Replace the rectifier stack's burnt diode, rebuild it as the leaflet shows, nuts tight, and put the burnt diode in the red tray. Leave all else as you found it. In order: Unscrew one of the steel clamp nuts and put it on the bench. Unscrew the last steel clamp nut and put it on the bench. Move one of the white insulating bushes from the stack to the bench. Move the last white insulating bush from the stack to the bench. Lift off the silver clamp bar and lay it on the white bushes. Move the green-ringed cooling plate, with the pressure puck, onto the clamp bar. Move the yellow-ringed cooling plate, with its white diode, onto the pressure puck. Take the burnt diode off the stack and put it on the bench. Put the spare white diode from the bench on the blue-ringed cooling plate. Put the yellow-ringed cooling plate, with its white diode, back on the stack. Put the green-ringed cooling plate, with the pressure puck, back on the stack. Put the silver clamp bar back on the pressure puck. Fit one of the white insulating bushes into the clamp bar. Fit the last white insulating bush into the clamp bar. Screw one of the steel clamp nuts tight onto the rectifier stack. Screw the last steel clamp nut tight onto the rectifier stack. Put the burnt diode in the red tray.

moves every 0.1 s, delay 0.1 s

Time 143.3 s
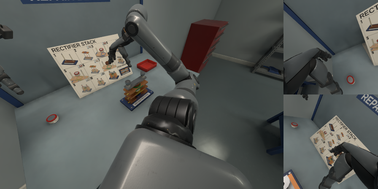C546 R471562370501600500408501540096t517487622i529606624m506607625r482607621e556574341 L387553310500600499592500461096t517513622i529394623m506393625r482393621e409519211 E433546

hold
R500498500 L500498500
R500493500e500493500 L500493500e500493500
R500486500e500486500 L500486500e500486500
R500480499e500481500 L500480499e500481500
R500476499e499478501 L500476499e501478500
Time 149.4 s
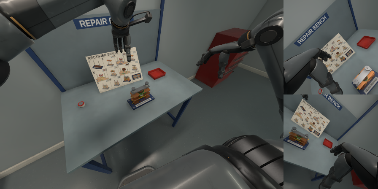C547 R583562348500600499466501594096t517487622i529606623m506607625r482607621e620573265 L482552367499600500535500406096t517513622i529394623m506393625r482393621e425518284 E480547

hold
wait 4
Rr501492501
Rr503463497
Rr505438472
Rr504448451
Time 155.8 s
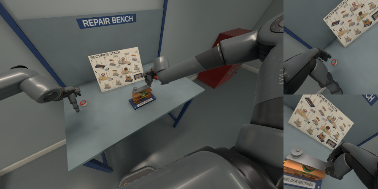C547 R513609381500600500468500595018t517528623i525562624m506562624r487540562e580516306 L409604332500600500543500410096t517513622i529394623m506393625r482393621e375538233 E481547

R501499501500498500500r500500497
R501499501500487500500t504535485i499482493m500484493
R500500500500476499500t505538482i498480492m500483491r500501498
R500500500500473499500e495493499
R501499501500476500500t502537483m500483492r500501499e497497500
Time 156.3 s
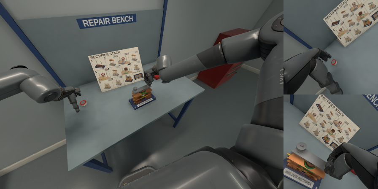C547 R513610381501600500448500585017t520529623i525563624m506562623r487541558e580515306 L409604332500600500543500410096t517513622i529394623m506393625r482393621e375538233 E481547

R500499501501478500500
R500499501501478500500t497537483m500485493r500501499
R501499500500477500500e509517505
R501500500500476500500e496507506
R501499500500475500500e488501506
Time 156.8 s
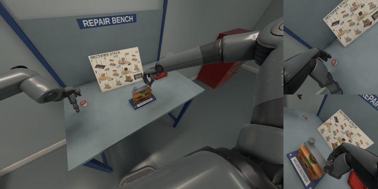C547 R513610382500600500418500558016t524529623i525563625m506560623r487542557e582518307 L409604332500600500543500410096t517513622i529394623m506393625r482393621e375538233 E481547

R500498499500482500500t495537483
Re496501502
hold
Rt502536483m500481490
hold
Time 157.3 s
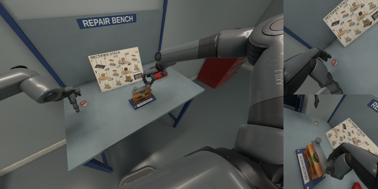C547 R513610381500600500408500540017t515529623i525562624m506564624r487542557e578519309 L409604332500600500543500410096t517513622i529394623m506393625r482393621e375538234 E481547

R500500501500500500500
hold
R501500501t505537484i499482493
hold
hold
R500500500500500500500
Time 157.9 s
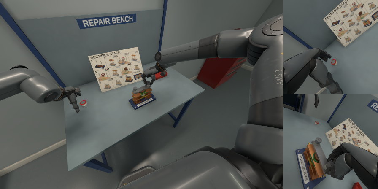C547 R513610381500600501408499540017t514529623i525561624m506564624r487542557e578519309 L409604332500600500543500410096t517513622i529394623m506393625r482393621e375538233 E481547

Rt507537483i499483493
hold
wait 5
Rt506529489i499487495m500485493
Rt502510497i500496498m500495498
Rt500499500i500501500m500501500
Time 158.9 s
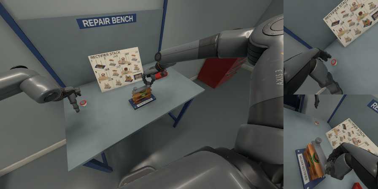C547 R513610381499600501408499540018t515528623i525561624m506564624r487542557e579519308 L409604332500600500543500410096t517513622i529394623m506393625r482393621e375538233 E481547

Rt499499500i500501500m500501500
Rt499499500i500501500m500502500
Rt500499500i500502500m500502500
Rt500495500i501506500m500505500r500499501
Rt502492500i501510500m500508500r500499505
Rt502495500i501508500m500505500r500498506
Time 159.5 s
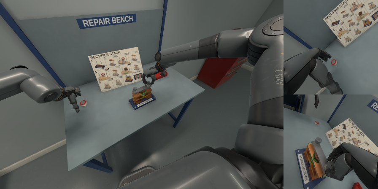C547 R513610381499600501408499540029t514523623i525567624m506569624r487542557e578519308 L409604332500600500543500410096t517513622i529394623m506393625r482393621e375538233 E481547

Rr500499506
Rt501501500r500500505
hold
Rr500500502
hold
R500499500500501500500
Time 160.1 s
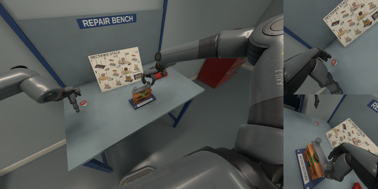C547 R513610381499600501408499540037t516520623i526573624m506573624r487540566e578519308 L409604332500600500543500410096t517513622i529394623m506393625r482393621e375538233 E481547

R501497502500505500500
R501495504500509499500e498494498
R500491504500512500500e499491495
R500488501500514500500e500487492
R501482500500515500500e500483490
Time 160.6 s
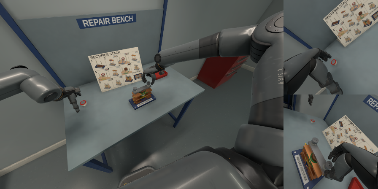C547 R513607382500600500415500553036t516520623i526573624m506573624r487540566e578514306 L409604332500600500543500410096t517513622i529394623m506393625r482393621e375538233 E481547

R500477499500514500500e500482489
R500475499500511500500e502486489
R500477500500507500500e504491491
R500484500500504500500e505497495
R500490500e505500498
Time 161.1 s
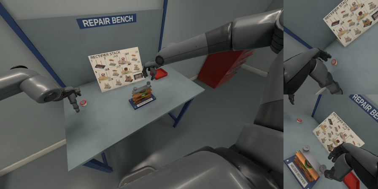C547 R513596382500600500427500568036t516520623i526573624m506573624r487540566e579508302 L409604332500600500543500410096t517513622i529394623m506393625r482393621e375538233 E481547

R500496500e503501499
Re501501500
hold
hold
R501500500
R504498501500501499500
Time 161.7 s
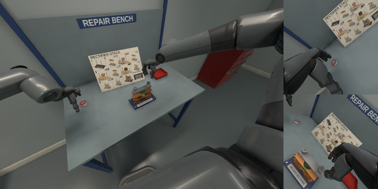C547 R513593382500600500428500569036t516520623i526573624m506573624r487540566e581508301 L409604332500600500543500410096t517513622i529394623m506393625r482393621e375538233 E481547

R512493502501502499500
R522487504502502498500
R533482504503503497500
R543479503503504497500
R549478500503504497500
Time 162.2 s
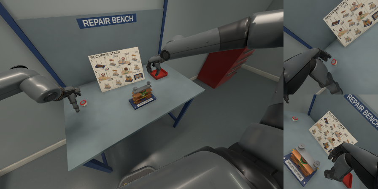C547 R523589383503600503430500572036t517520623i526573624m506573624r487540566e586508297 L409604332500600500543500410096t517513622i529394623m506393625r482393621e375538233 E481547

R551481497502504497500
R548486493501503498500
R542493489499502499500e536529480
R532501486498501501500e532534483
R519508485497498501500
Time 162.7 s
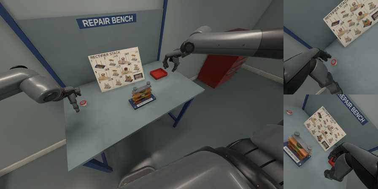C547 R547580381506600506435500576036t517520623i526573624m506573624r487540566e606518285 L409604332500600500543500410096t517513622i529394623m506393625r482393621e375538233 E481547

R506512485497495501500e521545495
R495514485497494502500e515547500
R484513486497493502500e508543505
R479511487498492502500e502539509
R476508489499491501500e499534510
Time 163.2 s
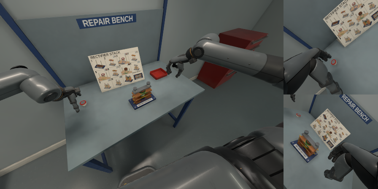C547 R549586373502600501429501570036t517520623i526573624m506573624r487540566e617542283 L409604332500600500543500410096t517513622i529394623m506393625r482393621e375538233 E481547

R478506491499492501500e497528511
R483503493499494501500e496521509 Le500500501
R490502496e498513504
R496501498500499500500
hold
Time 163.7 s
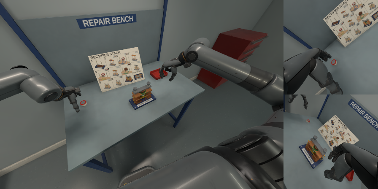C547 R539590369500600500421500561036t517520623i526573624m506573624r487540566e615555287 L409605332500600500543500410096t517513622i529394623m506393625r482393621e375538233 E481547

hold
hold
R494502503500496500500
R488504506500492500500
R483507509500488501500
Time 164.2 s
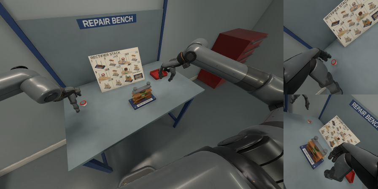C547 R537590369500600500418500558036t517520623i526573624m506573624r487540566e615556289 L409605332500600500543500410096t517513622i529394623m506393625r482393621e375538234 E481547

R480509511500486501500
R477509512501484500500
R476509512501484500500
R476510512501484500500
R476509512500484500500
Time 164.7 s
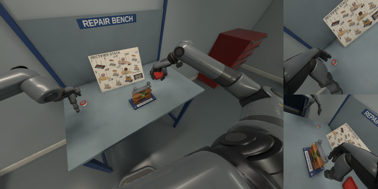C547 R525595375500600500406500533036t517520623i526573624m506573624r487540566e605564301 L409605332500600500543500410096t517513622i529394623m506393625r482393621e375538233 E481547

R477509511500484500500
R478509511501485500500
R483507509501488500500
R488504506500492500500
R494502502500496500500
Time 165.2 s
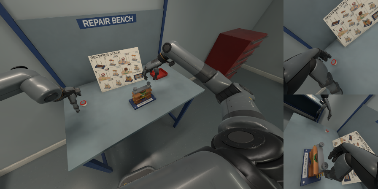C547 R515600381500600500400500507036t517520623i526573624m506573624r487540566e592570312 L409605332500600500543500410096t517513622i529394623m506393625r482393621e375538233 E481547

hold
hold
hold
hold
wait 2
R499509500
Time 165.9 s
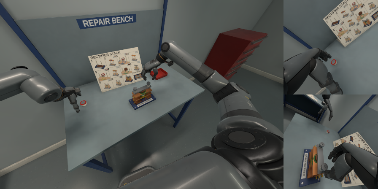C547 R513600381500600500400500505036t517520623i526573624m506573624r487540566e590570314 L409605332500600500543500410096t517513622i529394623m506393625r482393621e375538233 E481547

R498519500
R497523499500500501500
R498520499
R499512500
hold
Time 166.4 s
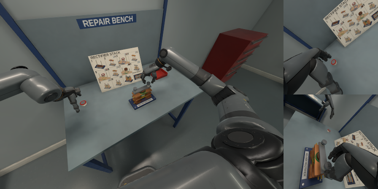C547 R512609381499600500400499505036t517520623i526573624m506573624r487540566e589574312 L409605332500600500543500410096t517513622i529394623m506393625r482393621e375538233 E481547

hold
hold
R498500500i500501500
R497500500t501510499i500496500m500496499r500500499
R495500500t500502500i500499500m500498500r500500501
R493500501t501507499i500497500m500497500r500500499
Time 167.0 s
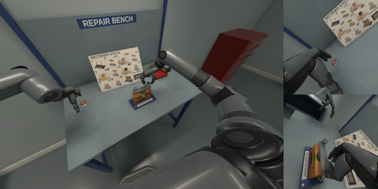C547 R512610381499600500400499505034t517522623i526573624m506572624r487540566e589574313 L409605332500600500543500410096t517513622i529394623m506393625r482393621e375538233 E481547

R491500506t502521494i499492498m500492497r500500498
R490500511t503532490i499487497m500487496r500500497
R485499511t502528492i499491498m500492497r500500497
R478499505t501497501i501507502m500508503r500500502 L497501500
R478498496t503484504
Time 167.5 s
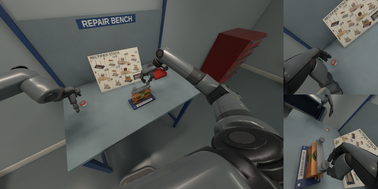C547 R508610385499600500400499505007t514537620i525560622m506560621r487540563e583574315 L409605332500600500543500410096t517513622i529394623m506393625r482393621e374538233 E481547

R485498491t500482505r500500503
R495499487 L502499499
R502501485
R508501487t501497500 L503500502
R513501489t501495500
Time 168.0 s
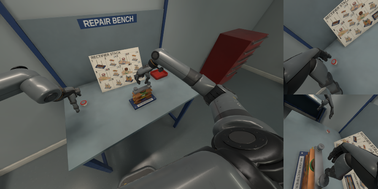C547 R502609380499600501400499505027t517527623i526570625m506571624r487540566e585576315 L409605332500600500543500410096t517513622i529394623m506393625r482393621e375538233 E481547

R516501494t500493500
R518501500t499490501
R517502509t497489501
R514502516t495488502
R505501519t493489501
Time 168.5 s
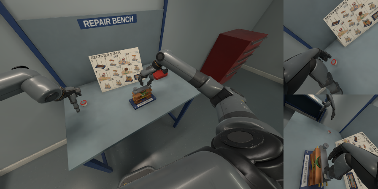C547 R508609378499600500400499505028t522526623i526570625m506571624r487540566e589575313 L410605333500600501543500410096t517513622i529394623m506393625r482393621e375538235 E481547

R495501519t492496500 L499501501
R488500512t496500500
R484499504t499504500 L498500498
R485498497t502506500
R487499492t504509500
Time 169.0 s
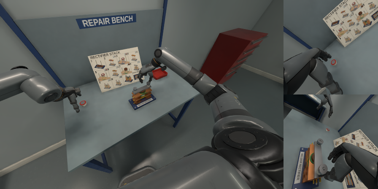C547 R506610385500600500400500505040t513515624i526570625m506571624r487540566e583575316 L409605332500600500543500410096t517513622i529394623m506393625r482393621e375538233 E481547

R492500487t506509500e505500498
R497500483t506507499e511499495 L500500500
R505500482t508503500
R512500486t506499500
R516500494t502497501
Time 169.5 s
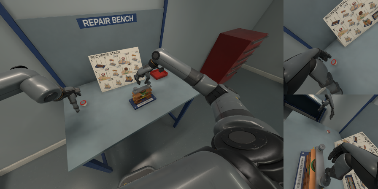C547 R503609378499600501400499505026t519528623i526570625m506571624r487540566e587575314 L409605332500600500543500410096t517513622i529394623m506393625r482393621e376538233 E481547

R517501502t500495501 L502500501
R514501509t498495501
R511501513t495492501
R506501512t493492501 L499500501
R503501509t493492501
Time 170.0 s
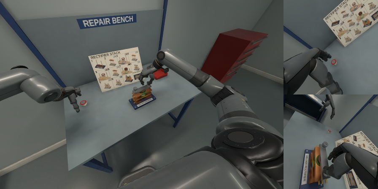C547 R510609380499600500400499505031t525523624i526570625m506571624r487540566e588574314 L410604332500600501543500410096t517513622i529394623m506393625r482393621e375538234 E481547

Rt492498500
Rt492502499
Rt493504499
Rt497505499
Rt499506499
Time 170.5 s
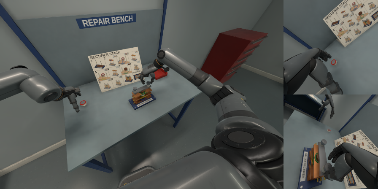C547 R510609381499600500400499505037t513517624i526570625m506571624r487540566e588574313 L409604332500600500543500410096t517513622i529394623m506393625r482393621e375538233 E481547

Rt501507499
Rt502508499
Rt503508499
R498499501t503509499
R496499506500501500500t504509499
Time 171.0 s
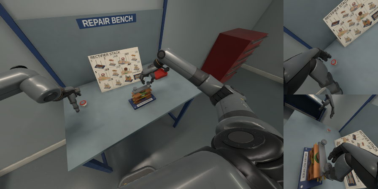C547 R510609381499600500400499505035t514519624i526570625m506571624r487540566e587574313 L409604332500600500543500410096t517513622i529394623m506393625r482393621e375538233 E481547

R493499511500502500500t504510499
R489499511500503500500
R484499506500504500500t502511499 L499501500
R483499499500504500500t503511499
R484499492500503500500
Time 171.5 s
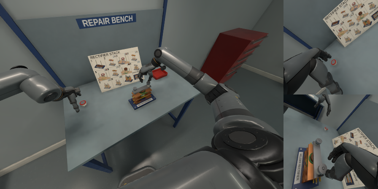C547 R506609385500600500401500510031t515524623i526570625m506571624r487540566e583574315 L409605332500600500543500410096t517513622i529394623m506393625r482393621e375538233 E481547

R490499487500503500500
R497500485500504500500t503501500
R504500487501504501500t499494501
R510500489500504500500t498493501 L501500501
R513501494500504500500t498493501 L501500501
